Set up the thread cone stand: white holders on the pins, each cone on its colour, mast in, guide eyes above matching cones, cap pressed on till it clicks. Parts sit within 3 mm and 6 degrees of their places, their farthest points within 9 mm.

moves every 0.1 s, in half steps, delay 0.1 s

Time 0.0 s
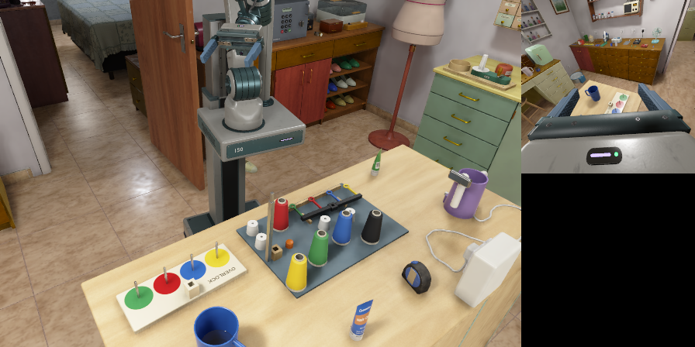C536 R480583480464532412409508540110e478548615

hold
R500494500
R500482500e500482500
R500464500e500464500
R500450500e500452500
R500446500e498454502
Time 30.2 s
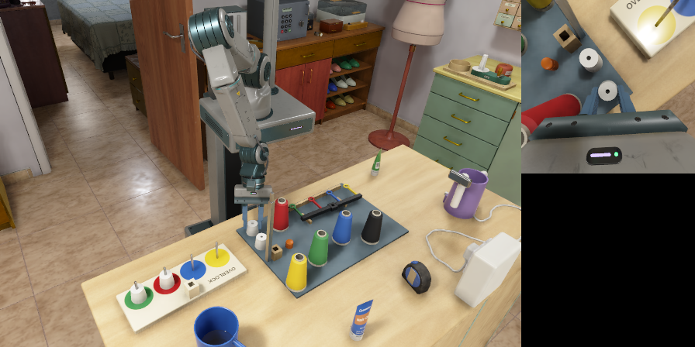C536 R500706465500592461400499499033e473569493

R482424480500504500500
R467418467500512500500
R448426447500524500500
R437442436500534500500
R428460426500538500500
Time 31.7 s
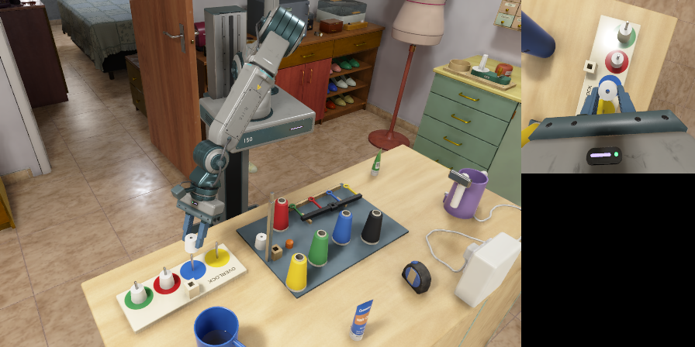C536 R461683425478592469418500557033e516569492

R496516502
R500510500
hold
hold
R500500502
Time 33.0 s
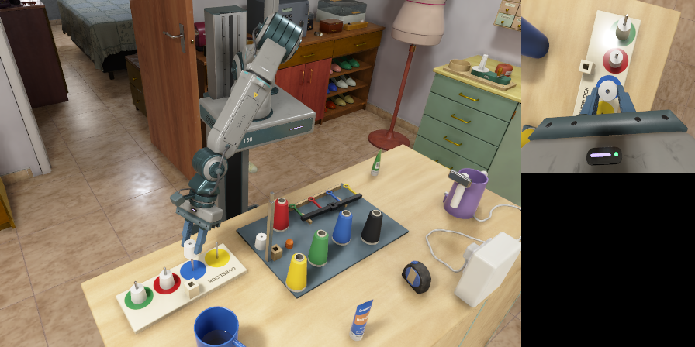C536 R460688425477592469418499558033e514570490

R502538500
R500548502
R498548500
R500544500
R500534500
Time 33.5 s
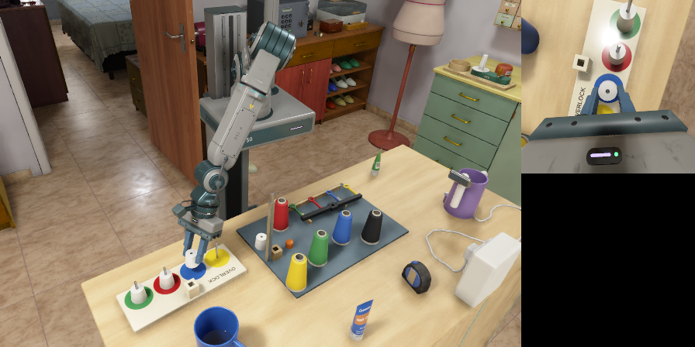C536 R460698426477592469418499558033e510575487

R500524500
R500518500
R500510500
hold
hold
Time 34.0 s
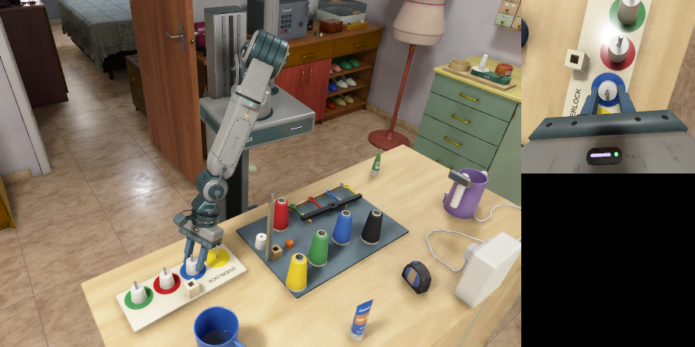C536 R460704426477592469418499557033e506579485

R500502500500500500514
hold
R500500500
hold
R500494500
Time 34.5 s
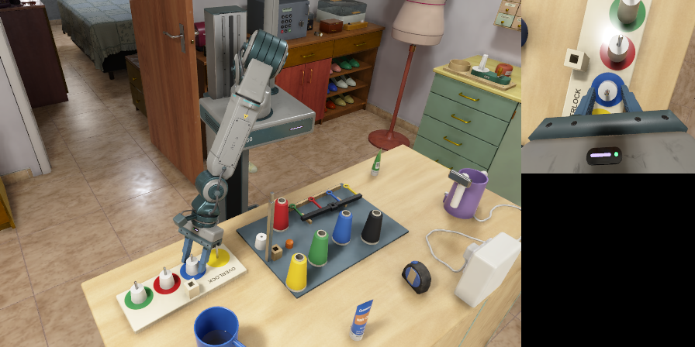C536 R460704426477592469418499557047e506579484

R500478502
R504454504
R510430519
R521418538502498500500
R531432565504494500500
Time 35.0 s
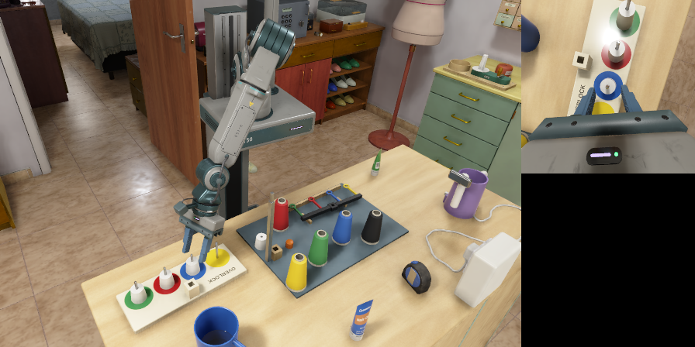C536 R461694428477592469418500557047e510573488

R543456582504488498500
R557480589504486496500
R567490586504486496500
R586498570504486496500
R600500549504486498500
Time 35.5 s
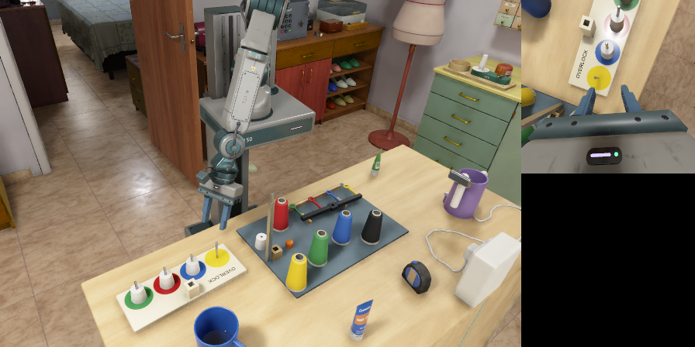C536 R475685448482594469413499549047e507554502

R608500523504488498500
R610502507504490498500e623512520
R603506497504490496500e613520518
R585514495504490496500
R553520494
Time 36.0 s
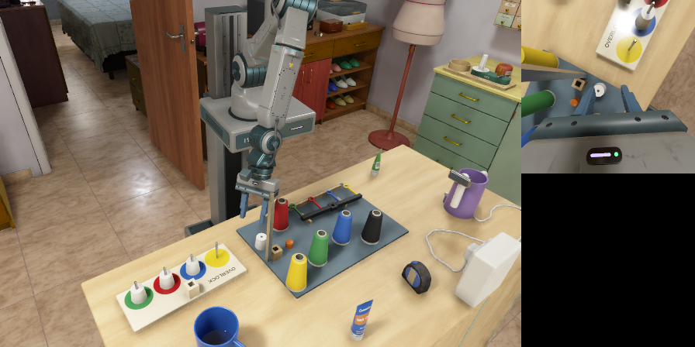C536 R501686452487595471408500539047e524553508

R526524496500496500500
R508518499
R500508500
hold
hold
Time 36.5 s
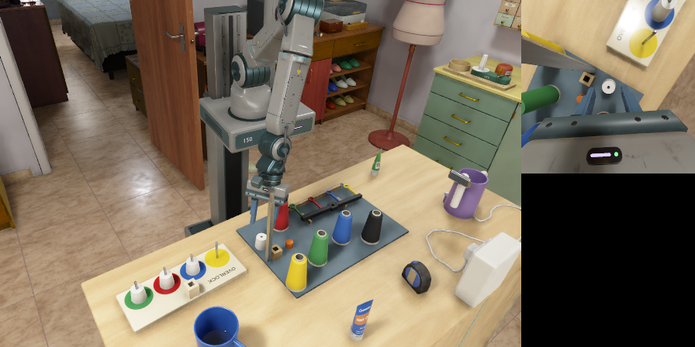C536 R507690451488595471407500537047e527556506

hold
R500514500
R502530500502500500500
R498548500
R500554500
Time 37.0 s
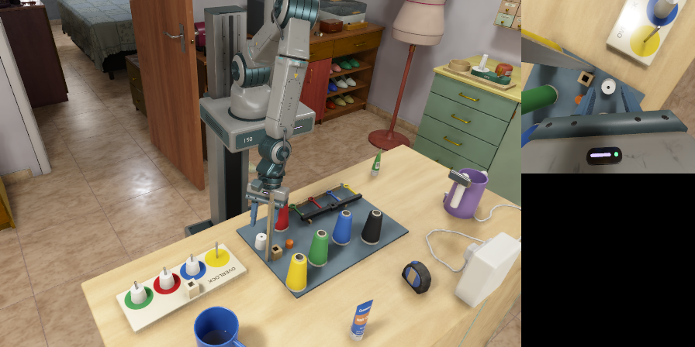C536 R507694451488595472407500537047e525557504

R498550500
R500540498
R504530498
R502524500
R500514500
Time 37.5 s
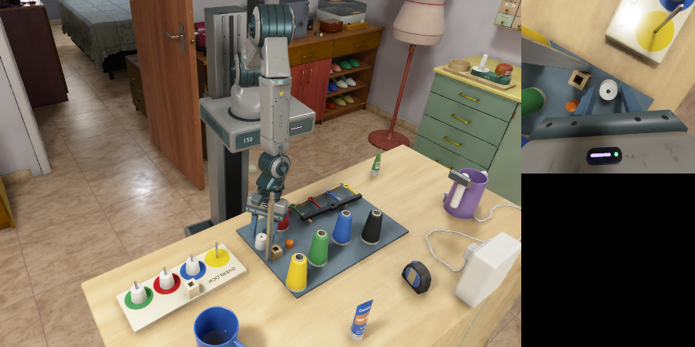C536 R507705451488595472407499537047e510564494

hold
hold
R500500500500500500481
hold
hold
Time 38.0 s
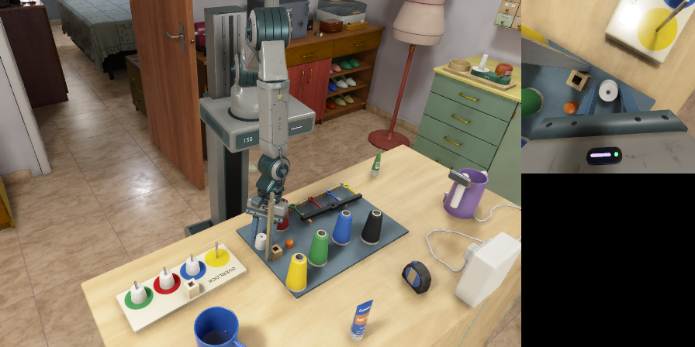C536 R507706451488595472407500537033e508566492

hold
hold
R500500500500500500494
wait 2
R492482503
R479464508500502500500
R454450518500504500500
R430448524500506500500
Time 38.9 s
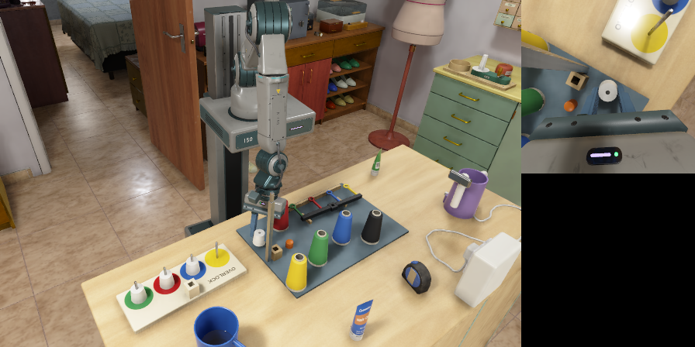C536 R504701452488595472407500538033e508563494

R412450521500508500500
R407452510500510500500
R419454483500510500500
R434452454500510500500e587500511
R454454430500508500500e610522499
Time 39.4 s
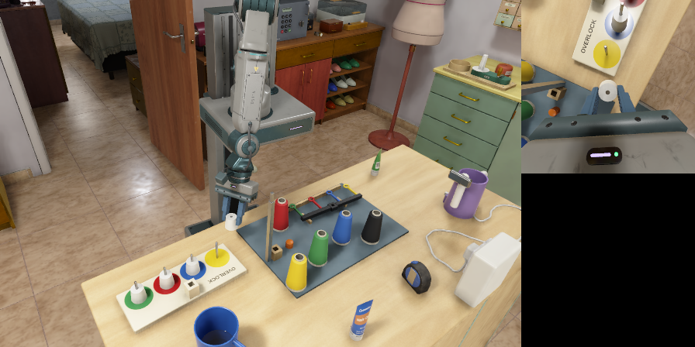C536 R483689453487595473411500545033e502552502

R464460425502508502500e589534489
R472476431500508502500e554538482
R478492446500506502500
R489508469
R495514486
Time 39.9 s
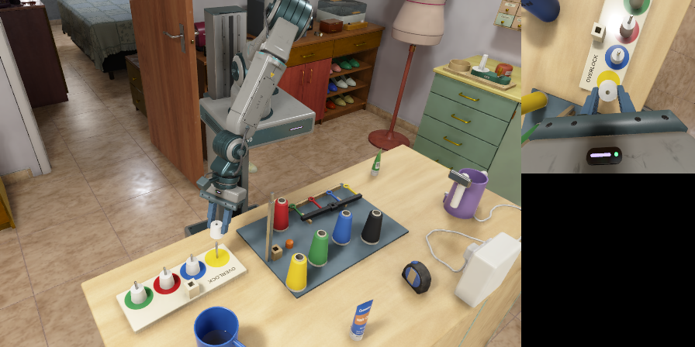C536 R476682437484595474413499550033e520560500

R498516498
R498514500
R500510500
hold
hold
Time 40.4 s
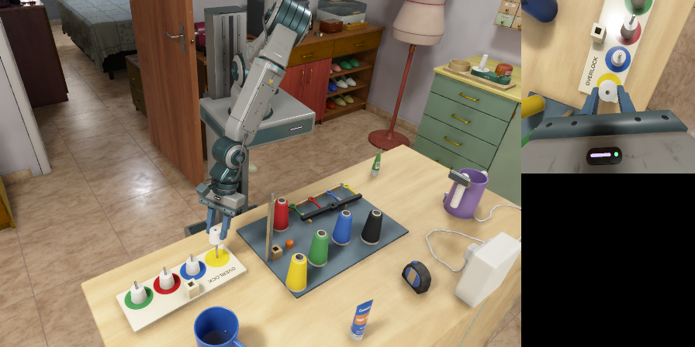C536 R475686436484595474413499550033e520563497

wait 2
R500508502
R502514502
R502518502
R502518500
R500526500
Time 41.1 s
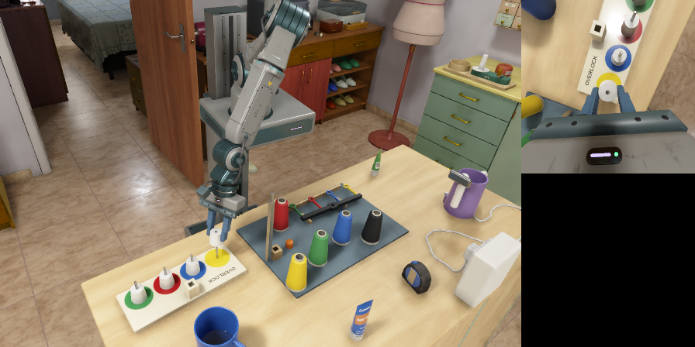C536 R476688437484595474413499550033e519564496

R498536500
R500548500
R500550500
R500546500
R500534500
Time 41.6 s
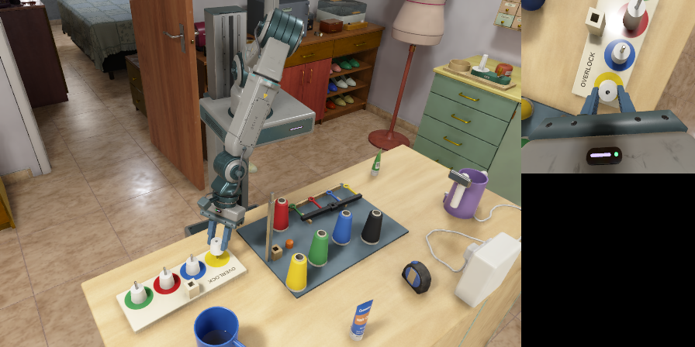C536 R476698437484595474413499550033e515569492

R500526500
R500518500
R500510500
hold
hold
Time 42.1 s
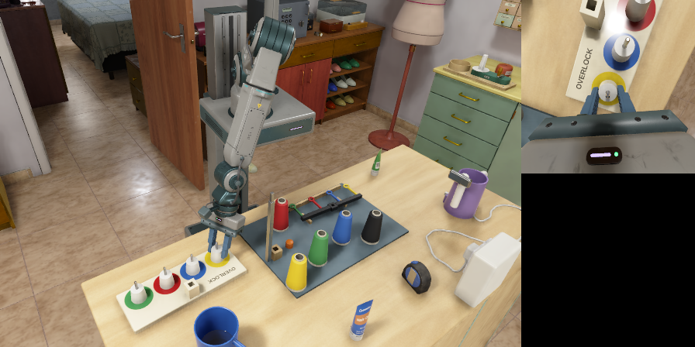C536 R476704437484595474413499550033e510572489

R500502500500502500514
hold
hold
hold
R502486502
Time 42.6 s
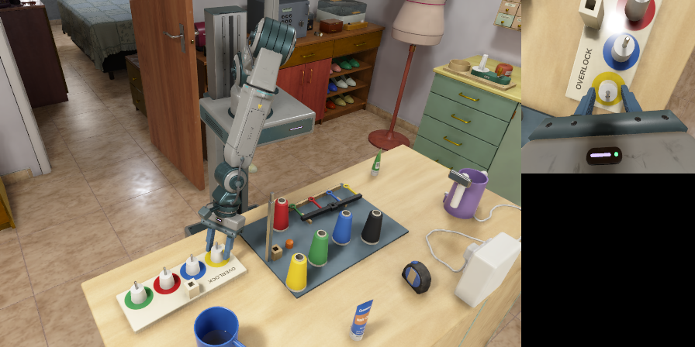C536 R476704437484595474414499551047e511572489

R506466502
R521444512498496500500
R546430524496488500500
R569432538496484500513
R586446545496480502500
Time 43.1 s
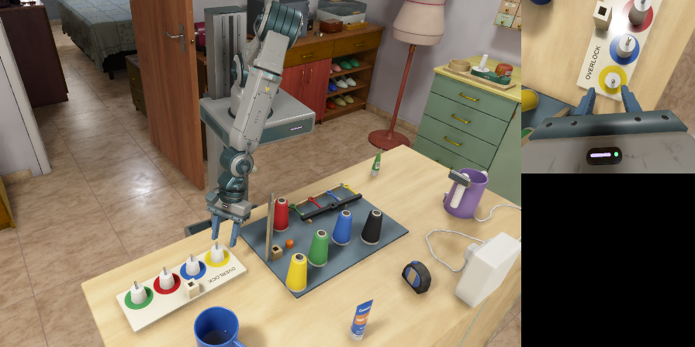C536 R482692440485595471411500546047e514564495

R596462546496480502500
R601470543494478501500
R606474533494478501500
R609474519494478501500
R614474502494476501500
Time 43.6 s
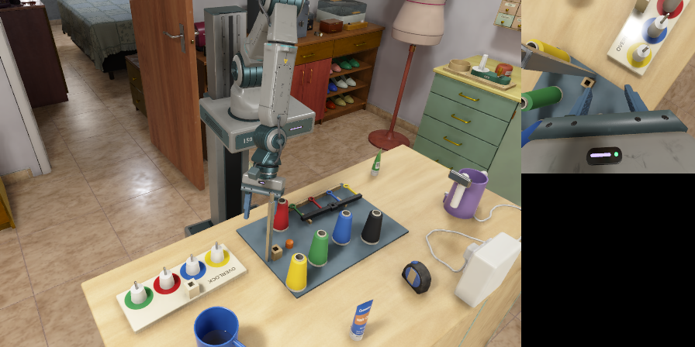C536 R507683450490593465404501529060e517550508

R614474485494476501500
R609476471496478502500e619518546
R608478461496482502500e623532547
R600482458496484502500e597536538
R590488459494482499500e566534524
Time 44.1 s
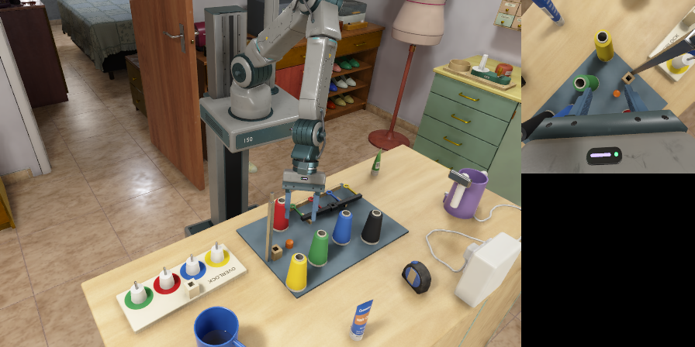C536 R534677444495591459401500511060e542552519

R567500470494484499500e534524505
R538514481496490500500e509514489
R515518493e493508483
R502510496500498500500
R502504500500498500500
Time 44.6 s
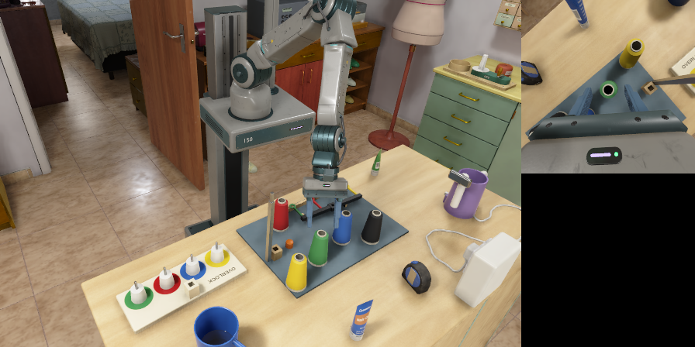C536 R546679438499590456400500502060e551558521

hold
R500500500
hold
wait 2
R498520500
R498540500
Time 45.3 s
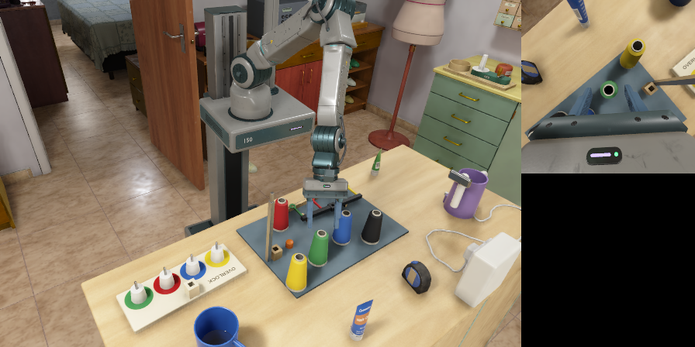C536 R547679438499590456400500501060e550558520

R498558498
R498558498
R500548500
R500534500
R502518500
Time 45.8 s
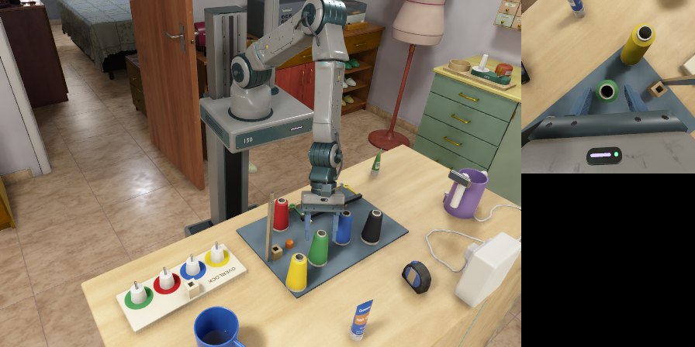C536 R546691438499590456400500501060e542562509

hold
hold
R500500500498500500478
hold
R498500500500500500500
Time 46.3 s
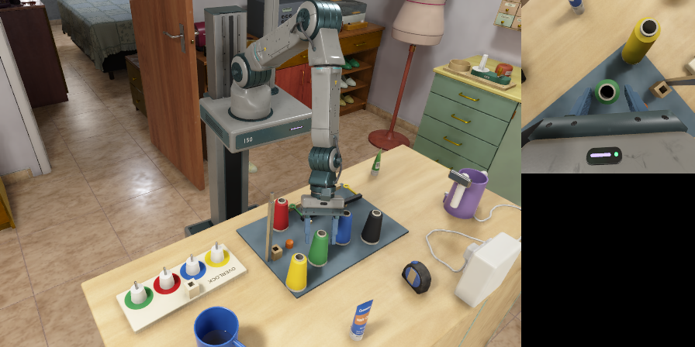C536 R546694438499590456400500501046e538563505

hold
hold
R500500500500500500492
hold
hold
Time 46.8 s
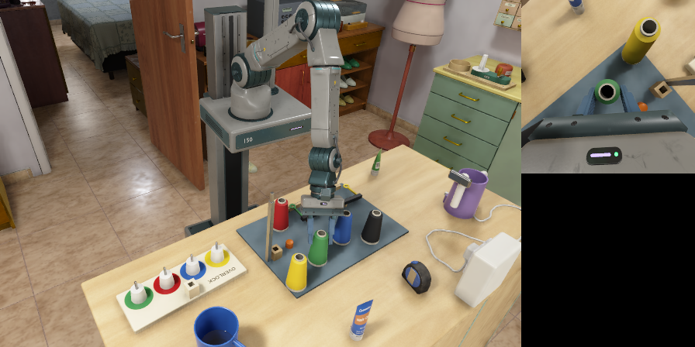C536 R546694438499590456400500501043e539563505

R498476500
R496450500
R492418495
R487402491
R470396479500502500500
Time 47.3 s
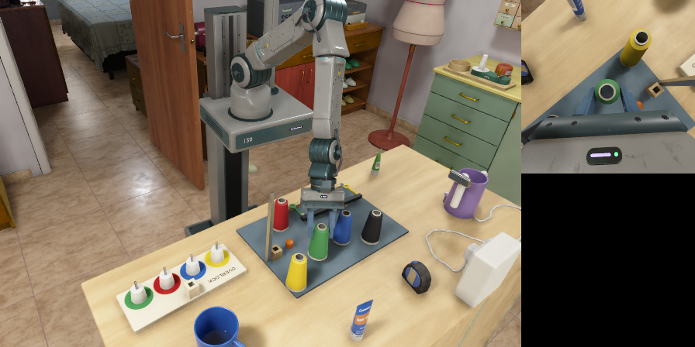C536 R546685438500590456400500501043e546560514

R450406470500506502500
R430424454500514500500
R418442447500520500500
R409462440500522500500
R405476438500522502500
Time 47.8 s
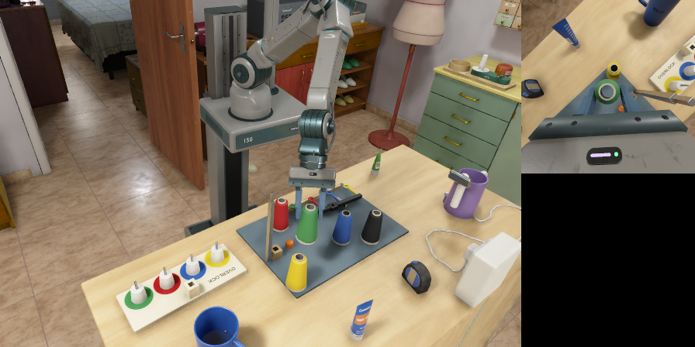C536 R530662428495590457401500511043e550557521

R403488438500522502500
R401496441500520500500
R398498445498520500500e459524440
R394496449498520500500e457524444
R393496457498520500500
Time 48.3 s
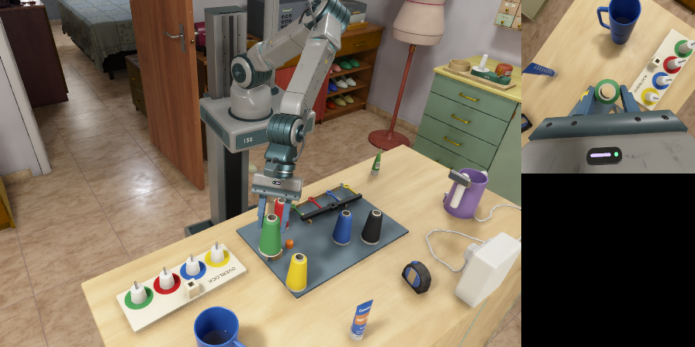C536 R508660414488590458404500527043e544563510

R391496463500520500500
R388496468500520500500
R386496474500520500500
R385496480500520500500
R385496486500518500500
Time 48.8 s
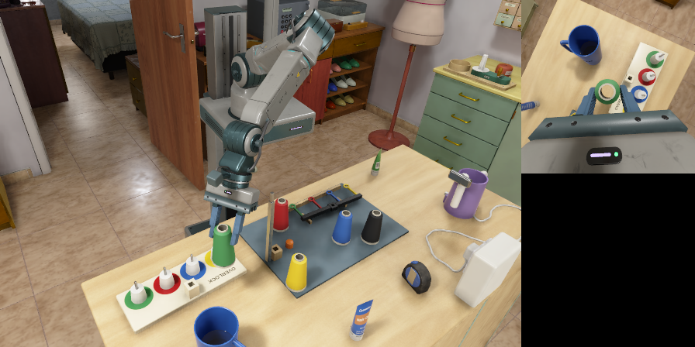C536 R480659405481590461410500544043e533570497

R386498492500518500500
R386498496498518502500
R386502498498518502500
R386510498500518500500
R390524499500520500500
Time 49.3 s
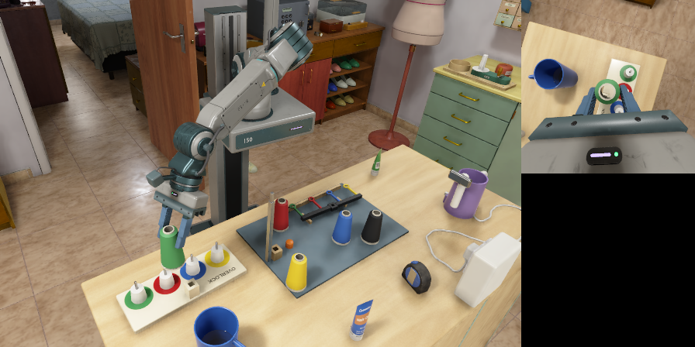C536 R451659403474590464418500558043e519576488

R402538500500520500500
R432548500500514500500
R462550499
R484540499
R496528500
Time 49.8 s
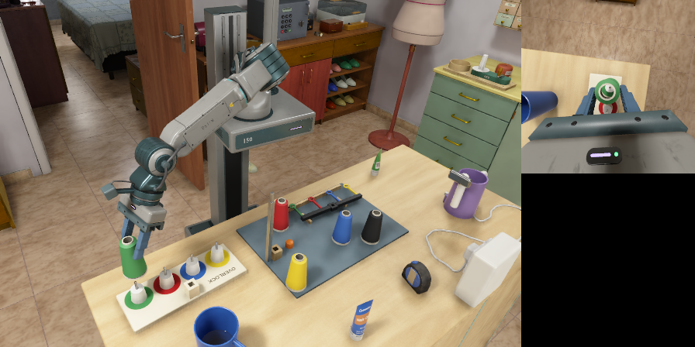C536 R430669403471590468427500568043e506586481

R500518502
R502516502
hold
R500504500
hold
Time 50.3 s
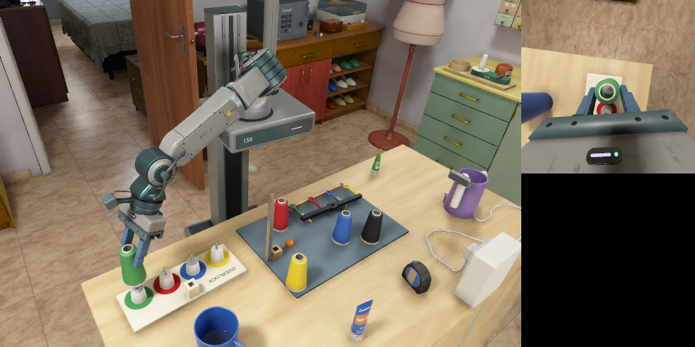C536 R429674403470590468427500568043e505589480

hold
hold
R500506498
R500514498498500502500
R500522498
R500520498
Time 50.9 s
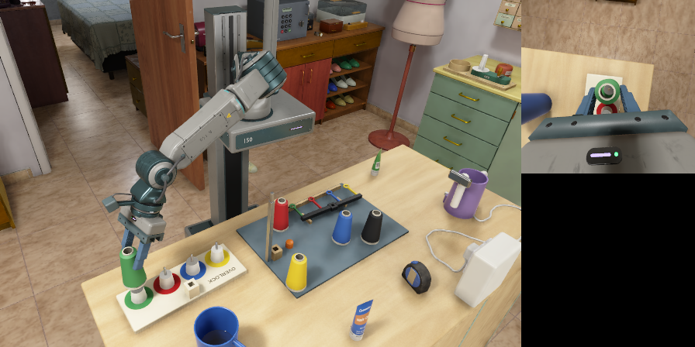C536 R429676403470590467427500568043e505590480

R500520498
R500520498
R500520500
R500520500
R500524500
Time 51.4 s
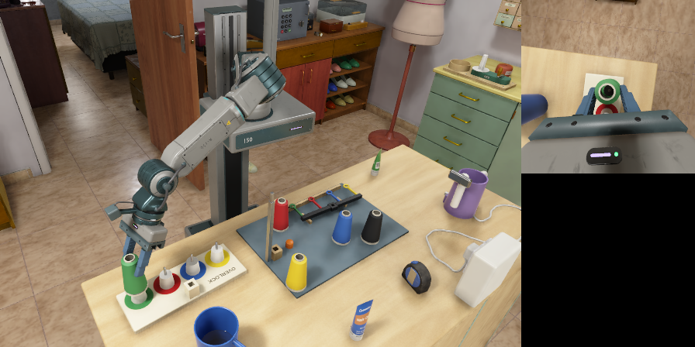C536 R429681402470590467426500568043e504593479

R500530500
R500536500
R500536500
R500530500
R500522500
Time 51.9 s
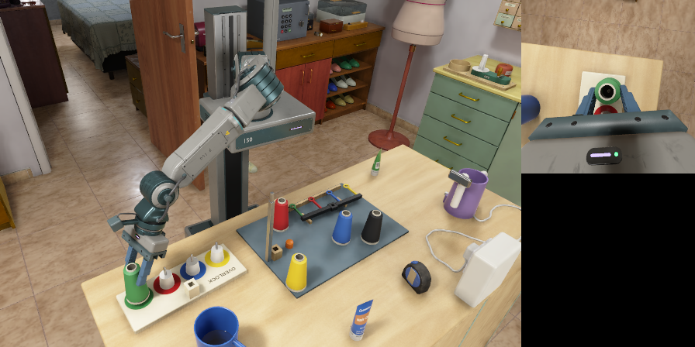C536 R429689402470590467427500568043e503597478

hold
hold
hold
R500500500500500500512
hold
hold
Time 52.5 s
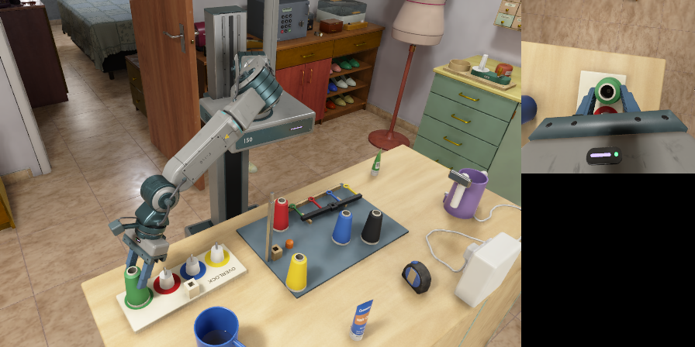C536 R429691402470590467427500568054e503599477

hold
R502488502
R502464502
R515442511
R540432529500498500500
R568444550500496500505
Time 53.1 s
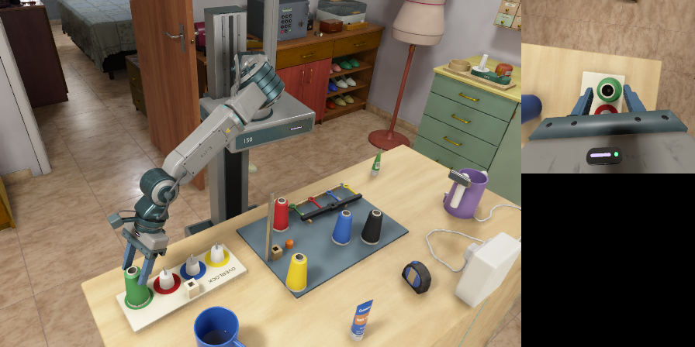C536 R430685403470589467427500568055e505595478

R585466563500496500500e563416541
R592488572502496498500
R594496574502494498500
R594496572502494498500
R594496572502496498500
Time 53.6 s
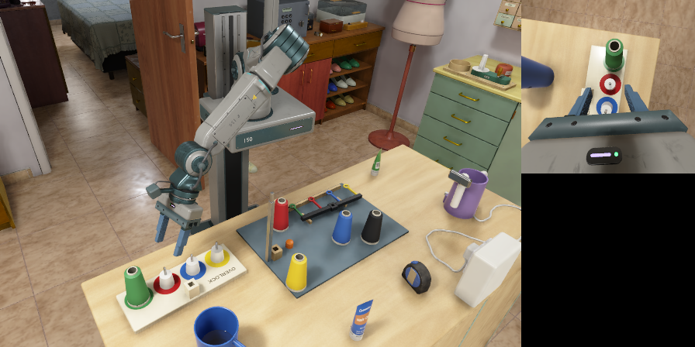C536 R450677418472590466424500565060e519575489

R594496572504496498500
R594496574502494500500
R594496574502494500500
R594496574502496498500
R594496570502496498500
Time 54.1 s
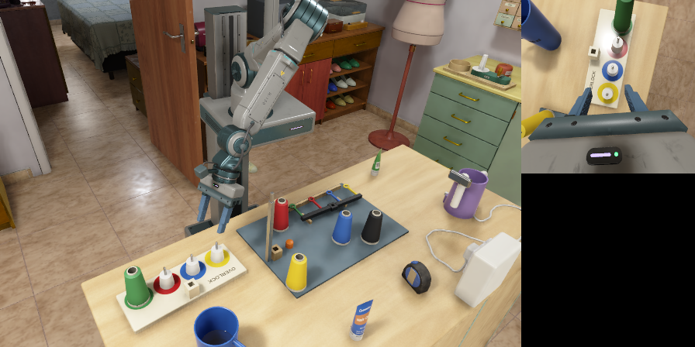C536 R474676437474590466421500561060e531560503

R594496572502494498500
R594496572502494498500
R594496574502496498500
R594496572502496500500
R594496572502494500500
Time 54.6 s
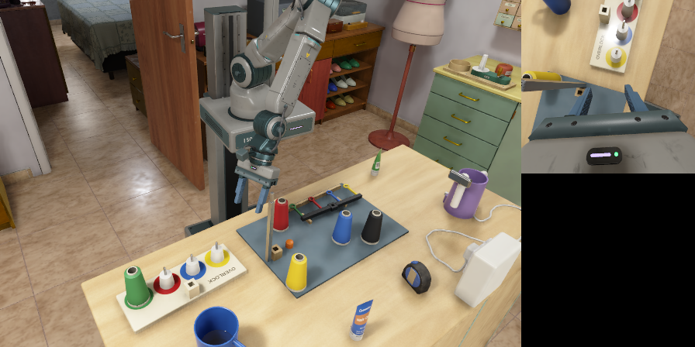C536 R498675455476591466418500558060e542552520

R588500570502494498500
R581506563502496498500
R560514547
R536524527502498500500
R513526511
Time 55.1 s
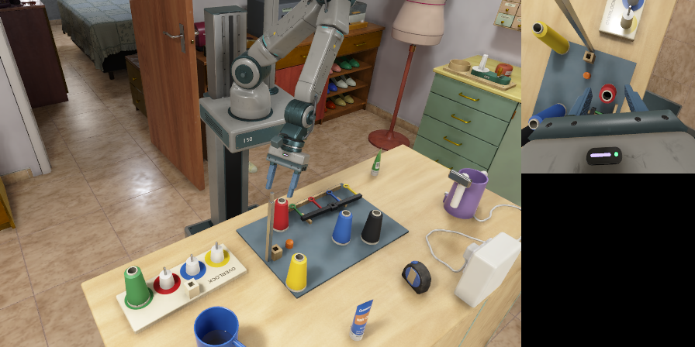C536 R520675471478591466416500554060e556551539

hold
hold
R502500500
hold
hold
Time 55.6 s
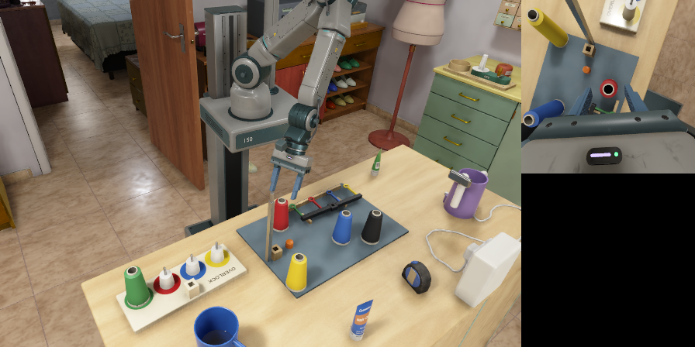C536 R521679473478592466416500554060e555552537

hold
hold
R498514500
R498528500
R496540500
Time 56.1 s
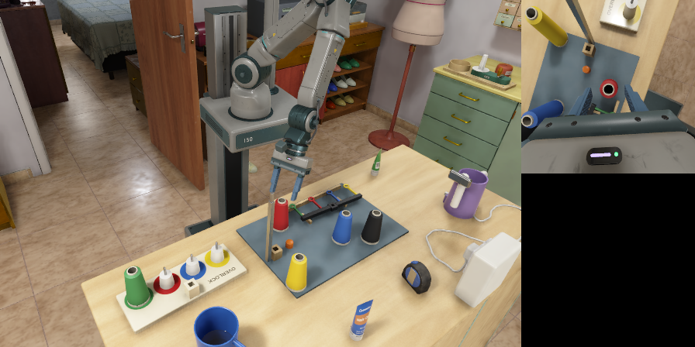C536 R521681473478592466416500554060e554551535

R498542498
R500538496
R506536501
R504532500
R500528500
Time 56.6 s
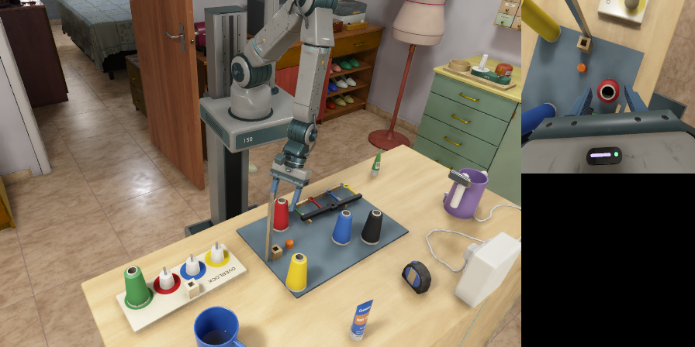C536 R521690472478592466416500554060e538551517

R500518500
R502510502
hold
hold
hold
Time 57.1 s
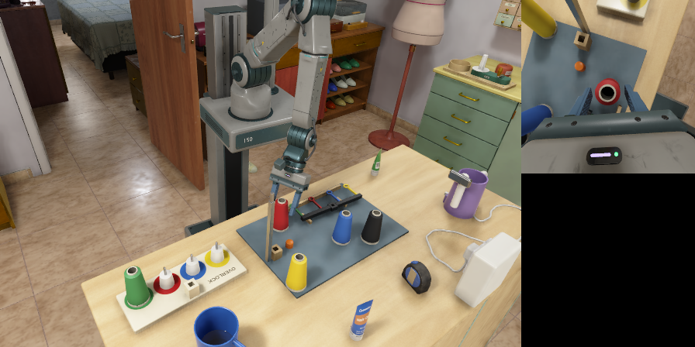C536 R521694472478592466416500554060e536554512

R500498500500500498477
hold
R500500500500500500500
R500500500
hold
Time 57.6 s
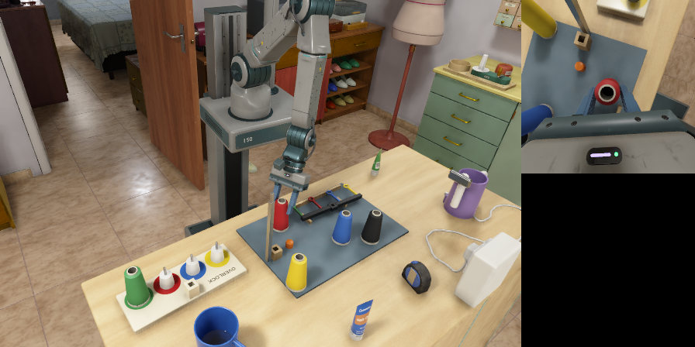C536 R521694472479592466416500554044e535554512

R500500500500500500491
hold
hold
R496476500
R492454497
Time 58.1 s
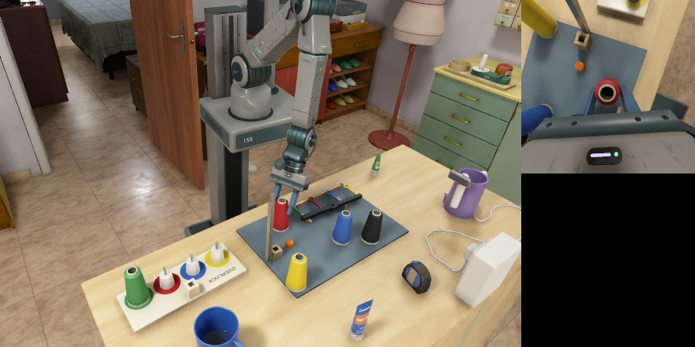C536 R521694472479592467416500554044e536554512

R489448493
R485458489
R479466484
R479466484e583516561
R481464484e595526564
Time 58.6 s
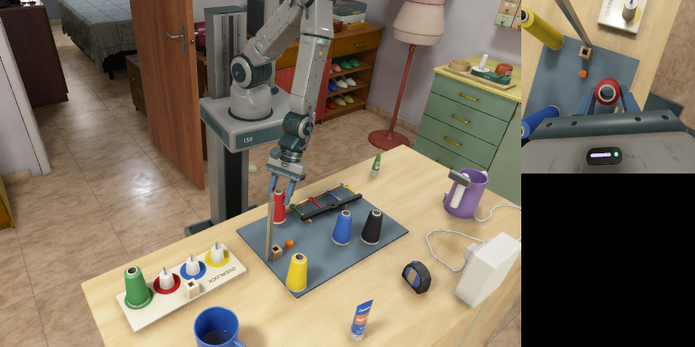C536 R516682470479592468416500554044e544549526

R471456467498502502500e561520539
R436456450500504502500e508510497
R411462434500506500500
R408474430
R410484430500504500500
